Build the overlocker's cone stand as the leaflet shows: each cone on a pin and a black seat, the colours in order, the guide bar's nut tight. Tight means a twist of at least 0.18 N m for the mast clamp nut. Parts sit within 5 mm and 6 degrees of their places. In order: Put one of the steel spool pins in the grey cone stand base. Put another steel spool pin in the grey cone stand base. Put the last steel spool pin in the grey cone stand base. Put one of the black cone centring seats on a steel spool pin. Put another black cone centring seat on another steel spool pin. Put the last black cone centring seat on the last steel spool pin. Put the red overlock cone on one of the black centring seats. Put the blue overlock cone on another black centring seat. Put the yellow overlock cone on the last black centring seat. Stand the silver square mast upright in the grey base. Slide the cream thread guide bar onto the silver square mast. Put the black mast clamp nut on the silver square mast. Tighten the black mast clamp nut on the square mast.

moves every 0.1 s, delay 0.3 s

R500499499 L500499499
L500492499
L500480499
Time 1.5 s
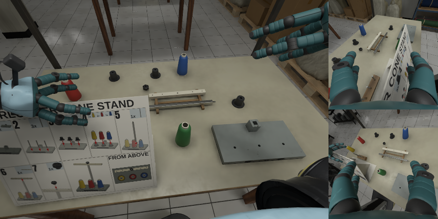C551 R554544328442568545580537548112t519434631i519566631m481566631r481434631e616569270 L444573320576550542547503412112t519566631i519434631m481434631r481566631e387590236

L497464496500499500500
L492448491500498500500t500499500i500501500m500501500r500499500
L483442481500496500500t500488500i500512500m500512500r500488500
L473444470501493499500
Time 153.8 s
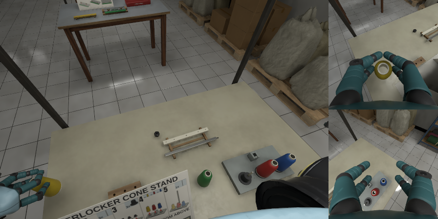C551 R630597314540566564585500447055t519464631i519536631m481536631r481464631e577610230 L400629288516566573598500479000t519507631i519492631m481472632r481528631e420605178

Lt500498498i500504497m500507498r500494498
Li500502499m500505499r500495499
Lt500499499
hold
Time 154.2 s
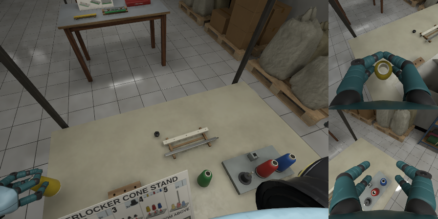C551 R630597314540566564585500447055t519464631i519536631m481536631r481464631e577610230 L400628288516566573598500479000t519505631i519494631m481474631r481527631e420605178

L500500500i500502498 B500497500
B500490500
B500481500
Li500503499 B500473500
B500465500
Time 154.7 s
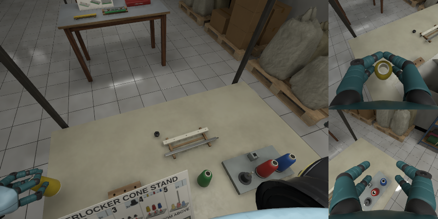C551 R630596314540566564585500447055t519464631i519536631m481536631r481464631e578610231 L400628288516566574598500479000t519506630i519493630m481473631r481527631e421605178

R504502501500500500500 B500458501
Li500504499 B500451501
B500446500
B500441500
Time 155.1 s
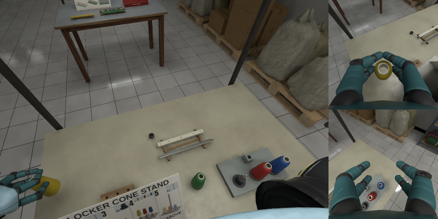C551 R631597314540566564585500447055t519464631i519536631m481536631r481464631e580610231 L400628288516566574598500479000t519506630i519493630m481473631r481527631e423605179

Lt500498499 B500438501
R502501501 B500435501
B500433500
B500431500
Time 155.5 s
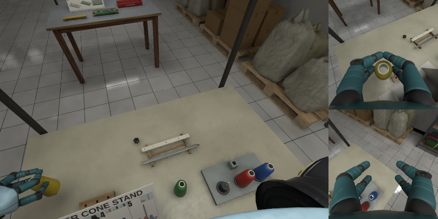C551 R630596314540566564585500447055t519464631i519536631m481536631r481464631e577610230 L400628288516566574598500479000t519506630i519493630m481473631r481527631e420605178

B500432501
B500433501
B500436500
B500439500
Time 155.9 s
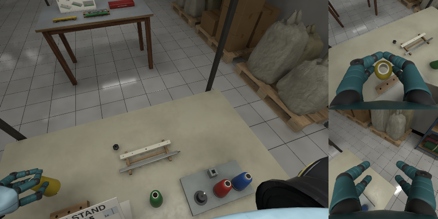C551 R630597314540566564585500447055t519464631i519536631m481536631r481464631e580610231 L400628288516566574598500479000t519506630i519493630m481473631r481527631e423605179

B500444500
B500449501
B500455501
B500461500
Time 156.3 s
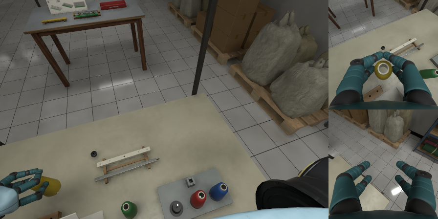C551 R630597314540566564585500447055t519464631i519536631m481536631r481464631e579610231 L400628288516566573598500479000t519506630i519493630m481473631r481527631e422605179

B500469500
B500477500
B500485500
hold
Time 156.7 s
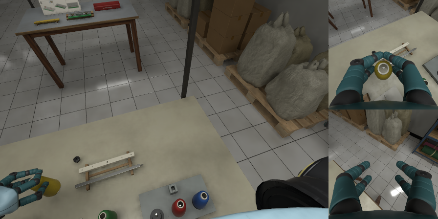C551 R630597314540566564585500447055t519464631i519536631m481536631r481464631e577610230 L399628288516566573598500479000t519506630i519493630m481473631r481527631e420605178

hold
hold
Li500503499 B500500500
hold
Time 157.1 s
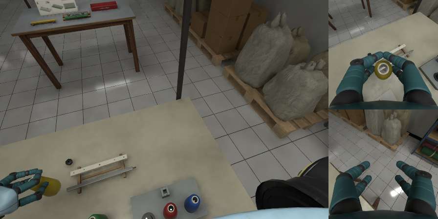C551 R630597314540566564585500447055t519464631i519536631m481536631r481464631e576610230 L399628288516566573598500479000t519506630i519493630m481473631r481527631e419605177

hold
hold
hold
hold
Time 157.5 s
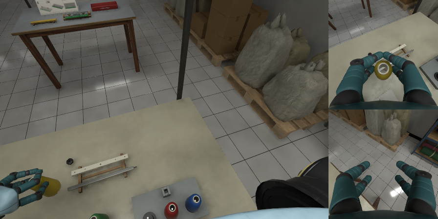C551 R630597314540566564585500447055t519464631i519536631m481536631r481464631e577610230 L400628288516566574598500479000t519506630i519493631m481473631r481527631e420605178

hold
hold
hold
hold
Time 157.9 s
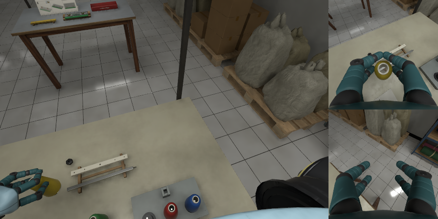C551 R630597314540566564585500447055t519464631i519536631m481536631r481464631e577610230 L400628288516566574598500479000t519506630i519493631m481473631r481527631e420605178

hold
hold
hold
hold
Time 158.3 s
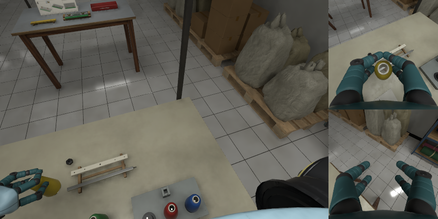C551 R630597314540566564585500447055t519464631i519536631m481536631r481464631e577610230 L400628288516566573598500479000t519506630i519493631m481473631r481527631e420605178

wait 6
L511501501500503500500t500499500i500501499m500505499r500495499
L525503503500507500500t500508501i500493500m500503499r500496500
L543505506500513500500t500517501i500484501m500501500r500498500
L556506507500517500500t500518501i500482501r500499500
L565507508500520500500t500513500r500498500
L570508506500522500500
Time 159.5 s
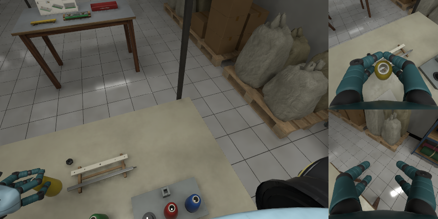C551 R630597314540566564585500447055t519464631i519536631m481536631r481464631e577610230 L404629288519566573597500475004t519510631i519490630m481473631r481527631e420605178

L572508503500523499500m500503499
L572509498500524499500r500497499
L572509492500524499500
L571509486500524499500m500503499
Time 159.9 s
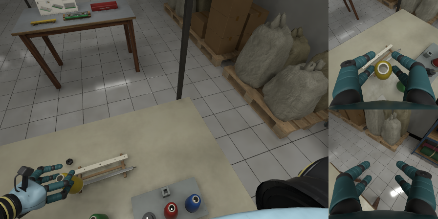C551 R630597314540566564585500447055t519464631i519536631m481536631r481464631e576610230 L424631291533566567590501456035t519526631i519474631m481472632r481528632e419606179

L570509479500524499500m500504499r500497499
L568509473500524499500r500496499
L566508467500524500500
L563508463500523500500
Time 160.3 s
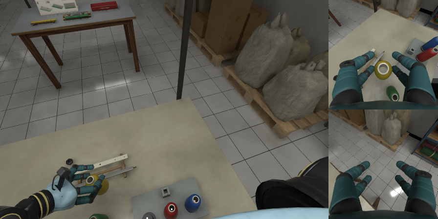C551 R630597314540566564585500447055t519464631i519536631m481536631r481464631e576610230 L447634288549566557576500435036t519526631i519474631m481473631r481527631e419606181

L560508461500522499500m500505500
L556508461500521499500
L547506466499518499500r500495500
L537505473499515499500m500505499
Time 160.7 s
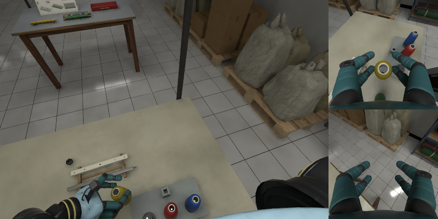C551 R630597314540566564585500447055t519464631i519536631m481536631r481464631e576610230 L468637278561566544558501418036t519526631i519474631m481473631r481527631e419605179

L523503483
L511501491500505500500r500494499
hold
hold
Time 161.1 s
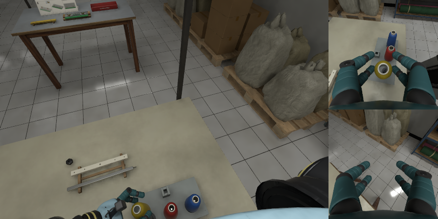C551 R630597314540566564585500447055t519464631i519536631m481536631r481464631e576610230 L483639268568566531542500409036t519526631i519474631m481473632r481527632e420605178

Lm500506498r500494498
L500500500
Lr500494498
hold
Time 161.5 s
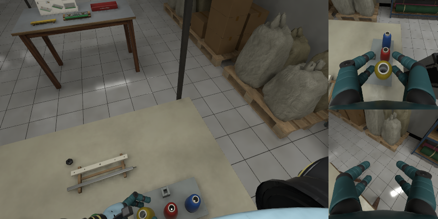C551 R630597314540566564585500447055t519464631i519536631m481536631r481464631e576610230 L484639266569566529539500408036t519526631i519474631m481473632r481527632e420605178

L499500500r500493499
hold
Lm500507499
hold
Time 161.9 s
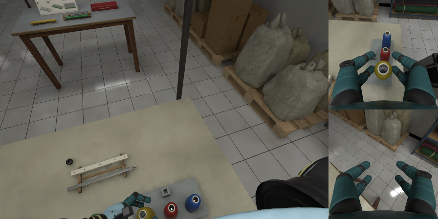C551 R630597314540566564585500447055t519464631i519536631m481536631r481464631e576610230 L485639266569566529539500408036t519526631i519474631m481473631r481527631e420605178

hold
L500510500e504501499
L501520500r500492498e505502500
L502532501m500508498e506503501
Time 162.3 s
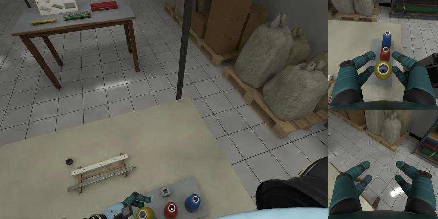C551 R630597314540566564585500447055t519464631i519536631m481536631r481464631e576610230 L484640266569566529539500408036t519526631i519474631m481473631r481527631e420605178

L502539501e505503503
L501542501e505504504
L500542500
L499537499
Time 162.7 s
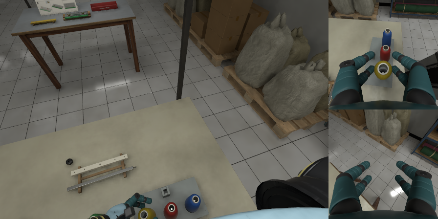C551 R630597314540566564585500447055t519464631i519536631m481536631r481464631e576610230 L485647266569566529539500408036t519526631i519474631m481473631r481527631e422606179

L498532499t500506500i500494500m500502499r500498499
L498522499t500510500i500490500m500498499r500503499
L498513499m500497500r500504500
Lm500497500r500504500
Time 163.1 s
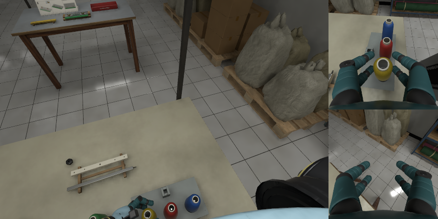C551 R630597314540566564585500447055t519464631i519536631m481536631r481464631e576610230 L485659267569566530539500408038t519527631i519473631m481471631r481528631e422607180

Lm500496500r500505500
Lm500496500r500505500
Lm500496500
hold
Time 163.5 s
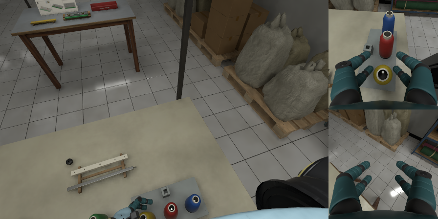C551 R630597314540566564585500447055t519464631i519536631m481536631r481464631e577610230 L485662266569566529539500408055t519536631i519464631m481468631r481532631e423607180

hold
L499500500
hold
L498498500
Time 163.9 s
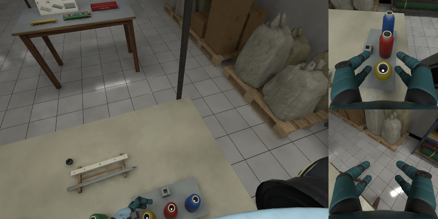C551 R630597314540566564585500447055t519464631i519536631m481536631r481464631e576610230 L485662266569566529539500408056t519536631i519464631m481464631r481536631e423607180

L495489498
L489479496t500494500i500506500m500506501r500494501
L483471496499499504500t500497499i500505499m500505500r500496500
L478468498500498508500t500487497i500521495m500520496r500480496
L477474502499497515500t500495500i500505500m500505500r500495500
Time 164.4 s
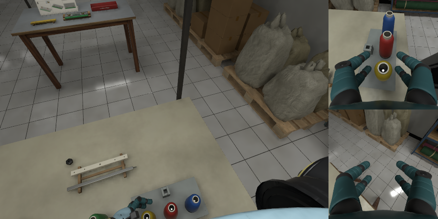C551 R630597314540566564585500447055t519464631i519536631m481536631r481464631e576610230 L485661266569566529539500408055t519536631i519464631m481464631r481536631e422607179

L476482507500495520500t500496501i500504501m500504501r500496501
L476491512499494523500t500497501i500505500m500506500r500494500
L474497517498494525500t500486496i500522493m500523493r500477493
L471506523496496526500t500495499i500507498m500507498r500493498
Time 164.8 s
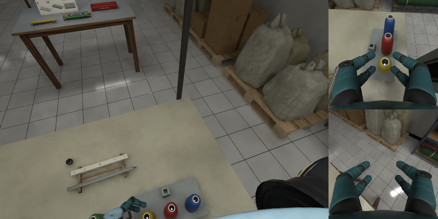C551 R630597314540566564585500447055t519464631i519536631m481536631r481464631e577610230 L478652266562573530541503409034t519526630i519476630m481476630r481524630e420604177

L468515530493499526500t500503501i500493502m500493502r500507502
L466525538490502524500m500486504r500514504
L464532545487504522500
L463536550485505520500
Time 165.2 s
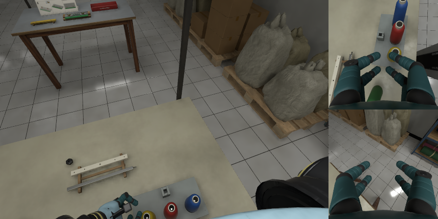C551 R630597314540566564585500447055t519464631i519536631m481536631r481464631e576610230 L470652271539587531543513411015t519519629i519488628m481488628r481512628e423610184

L462537552485505518500i500498500m500498500
L459533553486504515500
L456529553488503513500
L454525551490502511500
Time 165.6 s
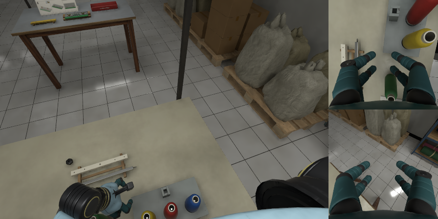C551 R630597314540566564585500447055t519464631i519536631m481536631r481464631e576610230 L458662284518597517537510407033t519525631i519476631m481476631r481525631e424617206

L455523547492501509500
L465524535
L478526521498500503500
L489520509
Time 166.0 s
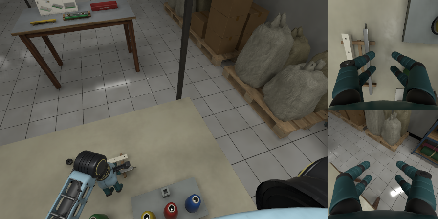C551 R630597314540566564585500447055t519464631i519536631m481536631r481464631e576610230 L445672301504600503533501405034t519525631i519475631m481475631r481525631e424617227

hold
hold
hold
hold
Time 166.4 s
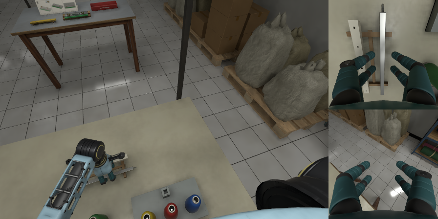C551 R630597314540566564585500447055t519464631i519536631m481536631r481464631e576610229 L437680308500600499532499405034t519525631i519475631m481475631r481525631e424616234

hold
L501510499
L501519499
L501525499501500501500
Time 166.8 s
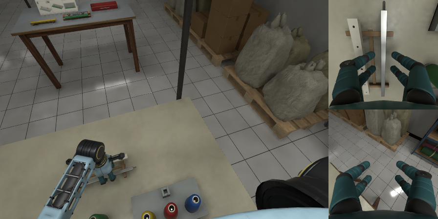C551 R630597314540566564585500447055t519464631i519536631m481536631r481464631e576610230 L437680308500600500532500405034t519525631i519475631m481475631r481525631e424616233

L501524499
L500517499
hold
hold
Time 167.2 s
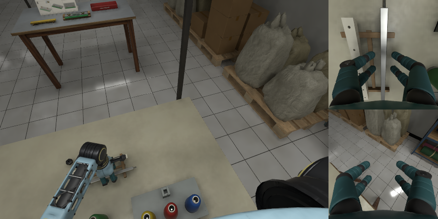C551 R630597314540566564585500447055t519464631i519536631m481536631r481464631e576610230 L438686308500600500532500405034t519525631i519475631m481475631r481525631e425616234

Lt500495500i500505500m500505500r500494500
hold
Lt500495500i500505500m500505500
Lt500495500i500505500m500505500r500494500
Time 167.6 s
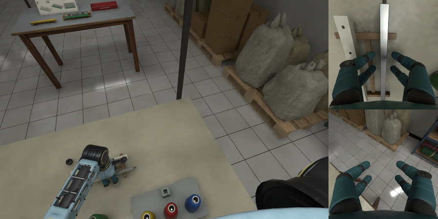C551 R630597314540566564585500447055t519464631i519536631m481536631r481464631e576610230 L438689308499600500532501405032t519524631i519476631m481476631r481524631e426616235

Lt500495500i500505500m500505500r500494500
Lt500495500i500505500m500505500r500494500
Lt500495500i500505500m500505500r500494500
Lt500495500i500505500m500505500r500494500
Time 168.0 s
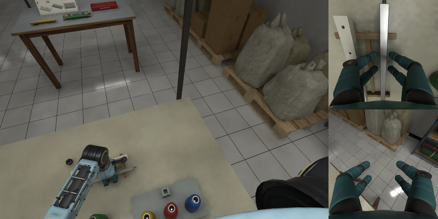C551 R630597314540566564585500447055t519464631i519536631m481536631r481464631e576610230 L438689308499600500532501405019t519517631i519482631m481482631r481517631e426616235

Lt500495500i500505500m500505500r500500499
Lt500495498i500508497m500508497r500491496
Lt500484492i500525487m500525487r500474486
Lt500474484i500538473m500538473r500461473
Lt500472482i500541469m500541469r500459468
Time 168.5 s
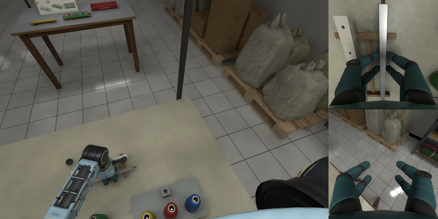C551 R630597314540566564585500447055t519464631i519536631m481536631r481464631e576610230 L438689308499600501532501405010t519513632i519486632m481486632r481513631e426616235

hold
Lt500474483r500460469
hold
hold
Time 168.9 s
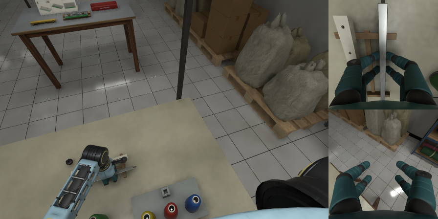C551 R630597314540566564585500447055t519464631i519536631m481536631r481464631e576610230 L438689308499600500532501405007t519510630i519487631m481488631r481511630e426616235

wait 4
L500488499
L502475498500500499500
L509462497502500494500
L519455495503501489500
L529451493505501483500
